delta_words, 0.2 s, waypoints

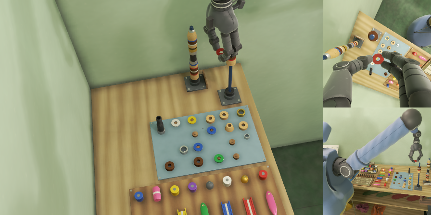R 89 921 897, 0 100 -1, 54 0 -84, 21, tips 0 -23 175, 15 22 177, -15 21 177. Base. Camera 1220, -9 80 60, 99 11 0

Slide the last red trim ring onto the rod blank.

R right 13 up 21 away 16 ccw 9 close 15t500509497i500492498m500492498 B500500500
